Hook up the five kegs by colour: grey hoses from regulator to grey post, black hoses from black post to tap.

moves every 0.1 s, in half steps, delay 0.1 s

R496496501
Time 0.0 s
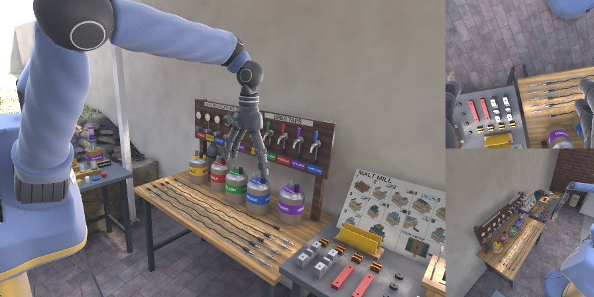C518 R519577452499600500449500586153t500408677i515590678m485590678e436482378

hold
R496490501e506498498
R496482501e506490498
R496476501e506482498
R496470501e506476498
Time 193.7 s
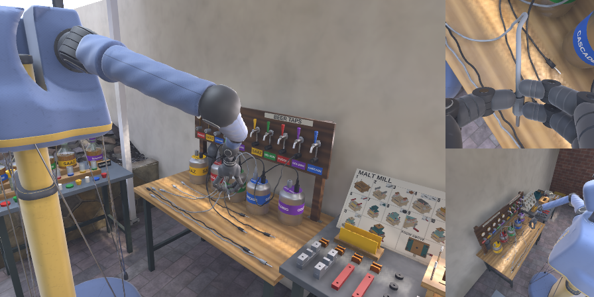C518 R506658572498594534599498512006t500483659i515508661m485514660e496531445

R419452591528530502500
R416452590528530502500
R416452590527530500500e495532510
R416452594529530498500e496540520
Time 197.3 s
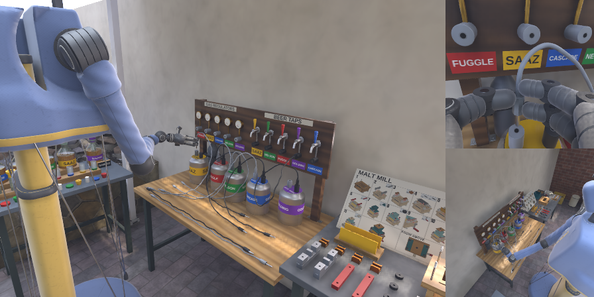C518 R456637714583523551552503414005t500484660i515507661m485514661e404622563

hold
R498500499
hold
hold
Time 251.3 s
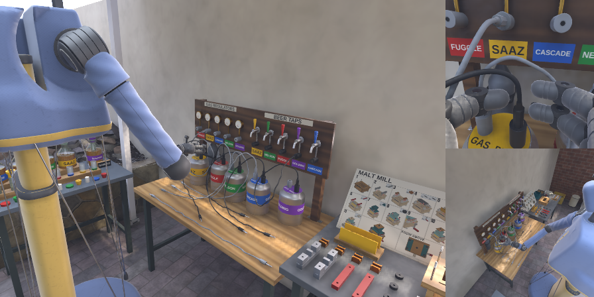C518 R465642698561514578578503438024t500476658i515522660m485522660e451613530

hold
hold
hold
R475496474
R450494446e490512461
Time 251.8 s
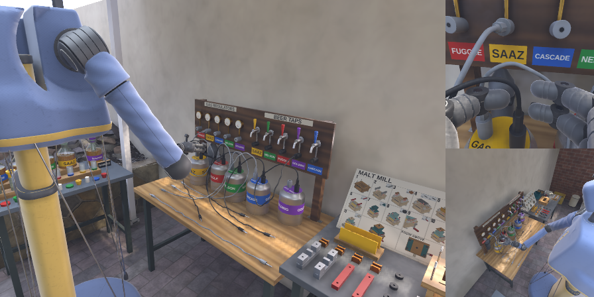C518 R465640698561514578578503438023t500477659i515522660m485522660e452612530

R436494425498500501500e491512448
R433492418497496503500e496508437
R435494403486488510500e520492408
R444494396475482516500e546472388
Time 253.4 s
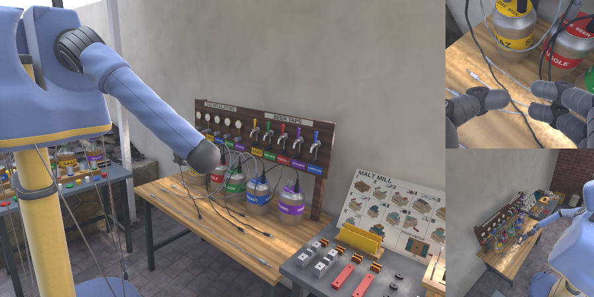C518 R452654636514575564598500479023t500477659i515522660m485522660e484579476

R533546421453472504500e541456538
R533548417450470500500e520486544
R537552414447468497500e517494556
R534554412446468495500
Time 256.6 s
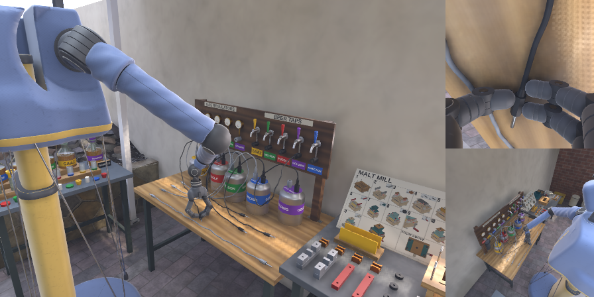C518 R471710587510598485592496540010t500483659i515515660m485514661e493574508

Ri500494499m500501499
Ri500494499
Rt500505497i500497498m500497498
Rt500515492i500491495m500490495
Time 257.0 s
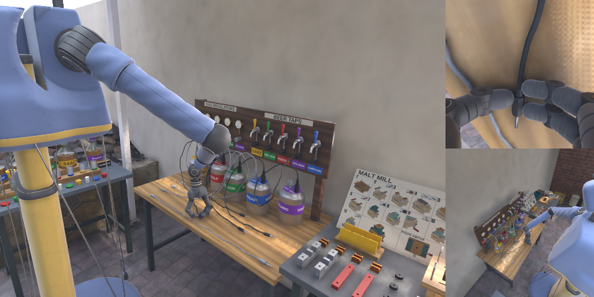C518 R471710587510598485592496540010t500481659i515511660m485515660e493574508

Rt500522486i500485490m500483491
Rt500523484i500482488m500481489
hold
Ri500482489m500480489
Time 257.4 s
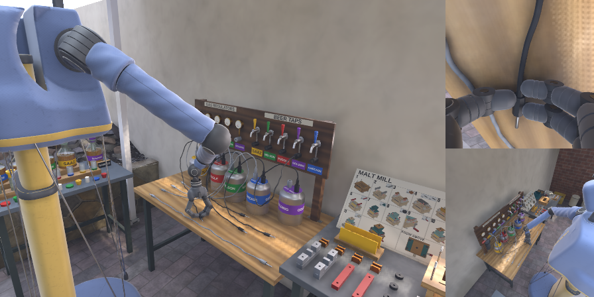C518 R471710587510598485592496540006t500484658i515510660m485514660e493574508

Rt500523484
hold
R498500501
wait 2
R498464501e513482496
R499428502500498500500e522466491
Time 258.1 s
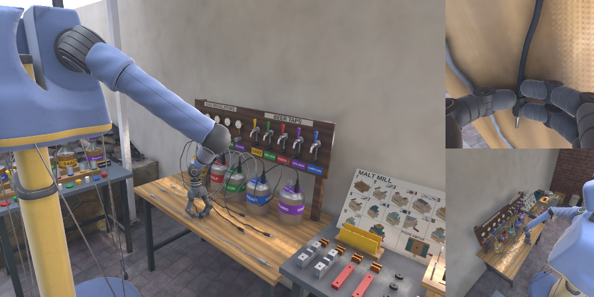C518 R471709587510598485592496540006t500484659i515510660m485514660e493574509

R506398507500488500500i500481488m500479488e531452491
R516386510498476501500e534442494
R529394519498462501500e534440500
R539408524496450501500
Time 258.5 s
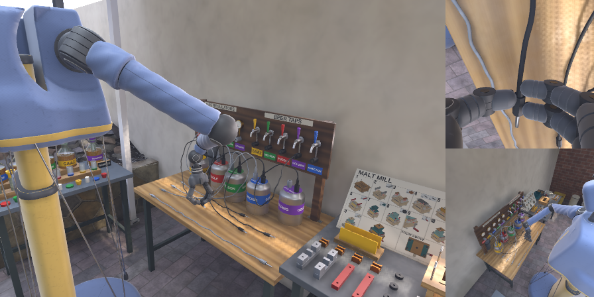C518 R474687589512598487586496552006t500484659i515510660m485514660e499564507

R544414527496442501500
R544418527496442501500
R543420525496442501500
R543420525496442501500
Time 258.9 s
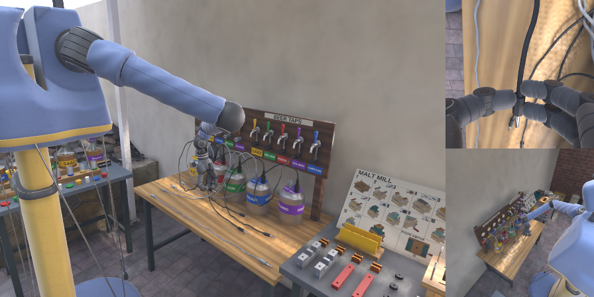C518 R484669595516598492555498583006t500484659i515510660m485514660e505552507

R543420525498444501500e521442487
R542420527498444501500e519442488
R544418527498442501500e516446485
R543420525498442501500e515448479
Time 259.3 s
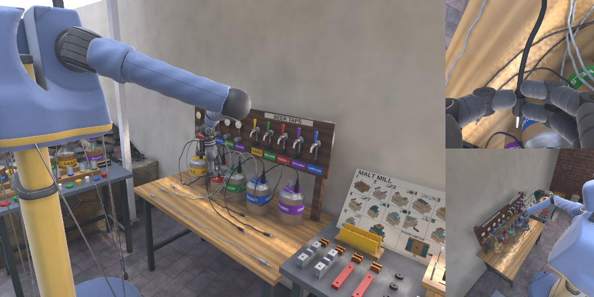C518 R494652601518598498514500599006t500484659i515510660m485514660e510539505

R544420527498442499500
R545418526498442499500
R543418525498442499500
R544420529498444499500
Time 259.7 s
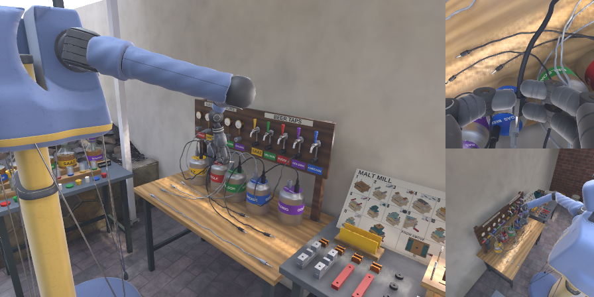C518 R505634606518598504470501595006t500484659i515510660m485514660e513528501

R556424540498444499500
R567436551498446501500e507464510
R575462563500460500500e506474534
R578488571499476498500e504486549
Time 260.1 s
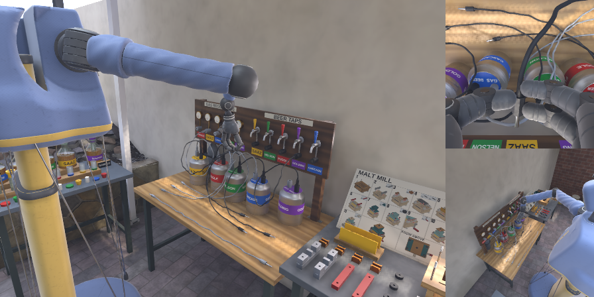C518 R519620616514598510434502575006t500484659i515510660m485514660e515518502

R563506563e504478555
R544512547501498498500e502480549
R520506525e501492523
Re500500506
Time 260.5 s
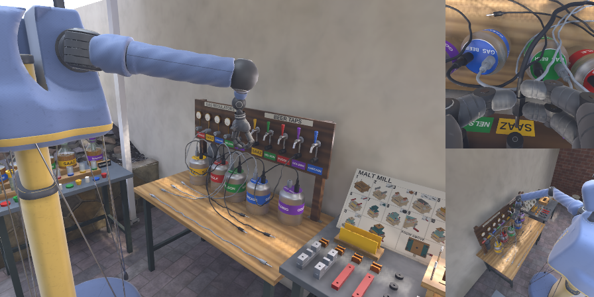C518 R532622629514598511428502570006t500484659i515510660m485514660e516513513

hold
R497498497
hold
hold
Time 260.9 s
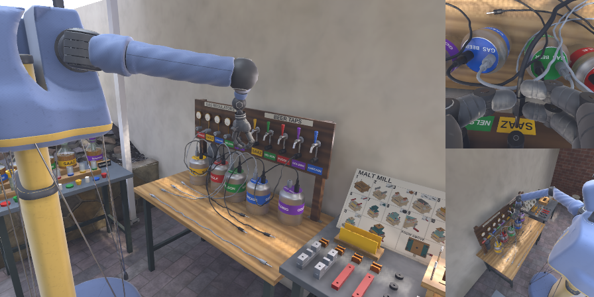C518 R532622628514598511429502570006t500484659i515510660m485514660e516513514

hold
hold
hold
hold
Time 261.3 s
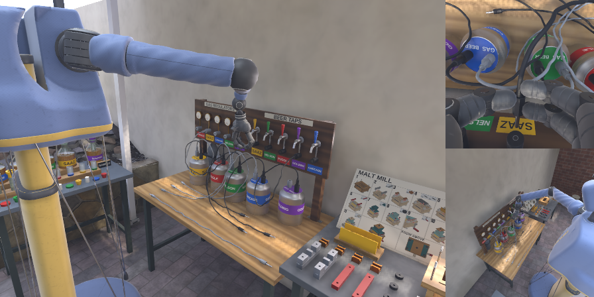C518 R532622629514598511429502570006t500484659i515510660m485514660e516513514

hold
hold
hold
R505498511500498500500
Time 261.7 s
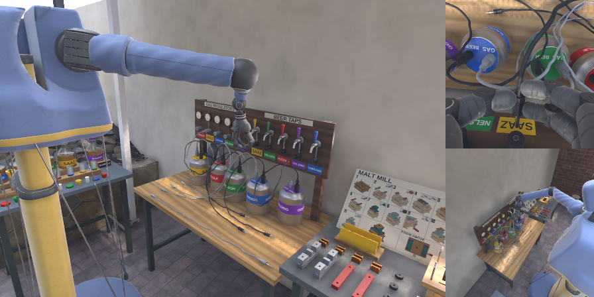C518 R532622628514598511429502570006t500484659i515510660m485514660e516513514

R516498520502498499500
R516496518
R510496512
R507496510
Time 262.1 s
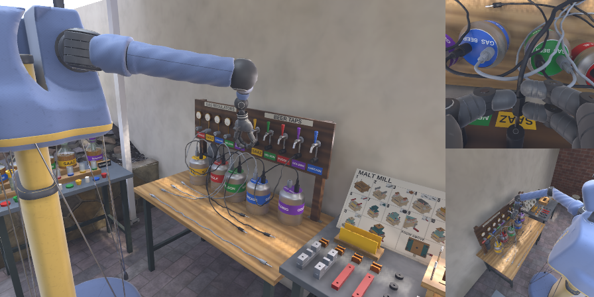C518 R535622632514598512428502569006t500484659i515510660m485514660e516513516

R505496511
R505496509
R505496509
hold
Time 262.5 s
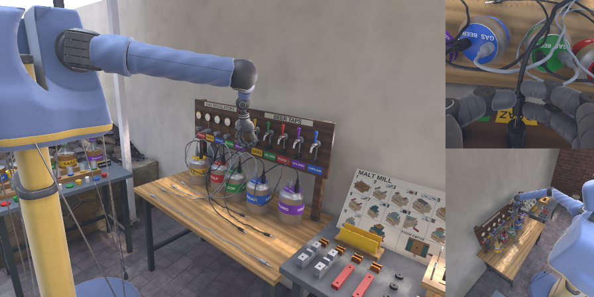C518 R537622634514598512428502569006t500484659i515510660m485514660e516513518

hold
hold
hold
hold
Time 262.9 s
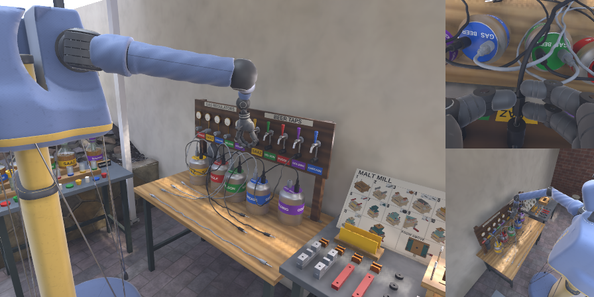C518 R538622634514598512428502569006t500484659i515510660m485514660e516513519

hold
hold
R500496506
R506496513
R512496517
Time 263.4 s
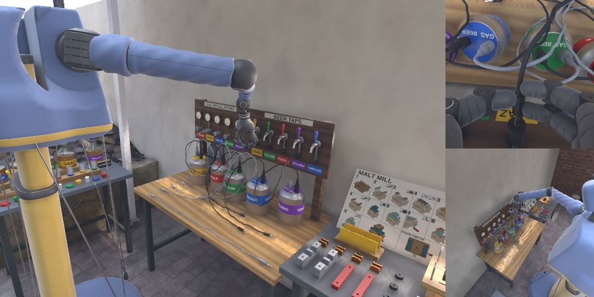C518 R538622635514598512428502569006t500484659i515510660m485514660e516513519

R516496520
R517496522
R518494524
R520494525
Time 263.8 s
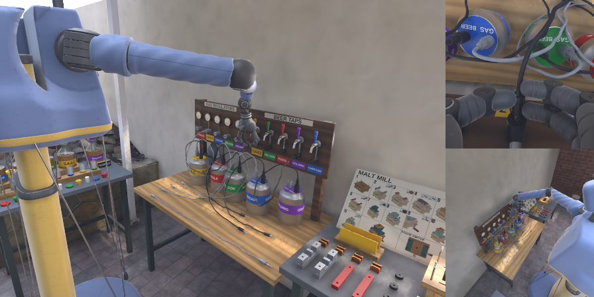C518 R540622637514598512428502569006t500484659i515510660m485514660e515513523

R516496520t500524483m500479487
hold
hold
R502496508
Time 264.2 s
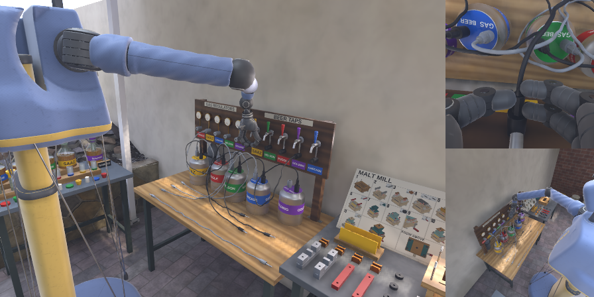C518 R542622639514598512428502569006t500484659i515510659m485514661e515514525

R496496501
hold
R496496501
hold
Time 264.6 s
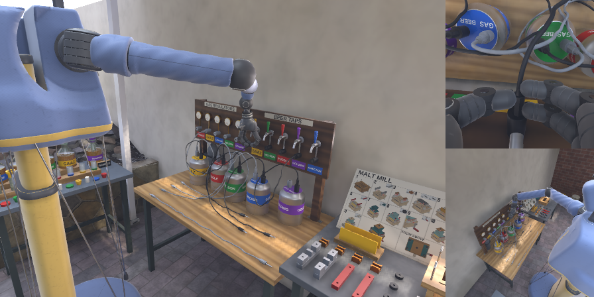C518 R542622639514598512428502569006t500484659i515510659m485514661e515514524

hold
Rt500523484i500482490m500480488
Rt500515490i500491494m500488492
Rt500501497i500504498m500500497
Rt500493500i500511500m500507499
Rt500492501i500512501m500509500
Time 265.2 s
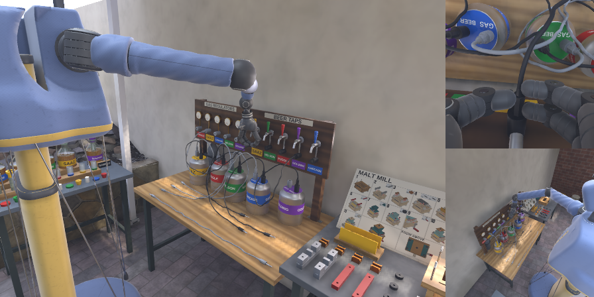C518 R542622639514598512428502569008t500483658i515512659m485514660e515513524

Rt500492501i500510502
Rt500497500i500504501m500504501
Rt500500499m500501500
R498496499
Rt500501500
